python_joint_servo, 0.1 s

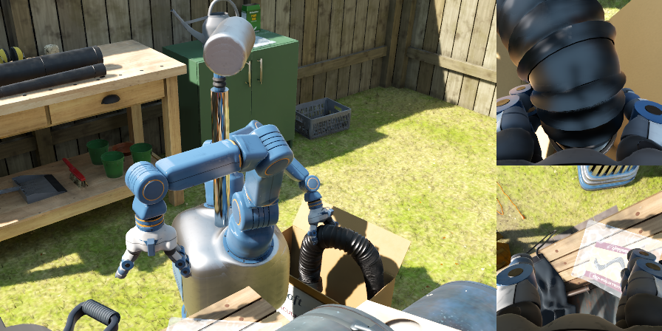R joints 90 12 -77 85 31 87 -157, -300 -449 1024, 0 0 -100, 99 -17 0, 115, tips 0 -72 116, 15 70 117, -15 70 117. L joints 57 81 38 83 -50 32 20, 474 232 487, 13 -52 -84, -92 -37 9, 91, tips 0 58 116, 14 -57 117, -17 -54 117. Torso joints 14. Camera -413 -1443 1805, 28 84 -47, 95 -31 1
right.servo_j([1.567, 0.211, -1.348, 1.485, 0.545, 1.523, -2.732])
right.gripper.move(0.115)
right.move_thumb(0.000, -0.072, 0.116)
right.move_index(0.015, 0.070, 0.117)
right.move_middle(-0.015, 0.070, 0.117)
left.servo_j([0.987, 1.417, 0.659, 1.455, -0.873, 0.559, 0.344])
left.gripper.move(0.091)
left.move_thumb(0.000, 0.058, 0.116)
left.move_index(0.014, -0.057, 0.117)
left.move_middle(-0.017, -0.054, 0.117)
torso.move(0.014)

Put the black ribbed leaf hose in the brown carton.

right.servo_j([1.570, 0.213, -1.346, 1.485, 0.547, 1.523, -2.733])
left.servo_j([1.099, 1.573, 0.791, 1.314, -0.819, 0.669, 0.073])
left.gripper.move(0.076)
left.move_thumb(0.000, 0.035, 0.115)
left.move_index(0.014, -0.037, 0.117)
left.move_middle(-0.015, -0.039, 0.116)
